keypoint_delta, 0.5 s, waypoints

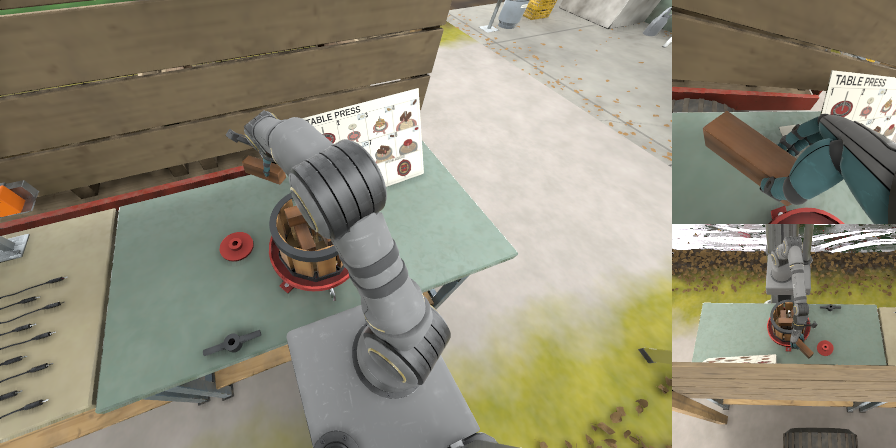R -178 526 551, -36 93 -3, 38 18 91, 29, tips 13 19 104, 19 60 105, 5 60 105. Base. Camera 747, 0 82 57, 100 0 0

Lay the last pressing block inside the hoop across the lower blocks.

R565364377530503476488496455t502526491i499486496m500486495 B500500500
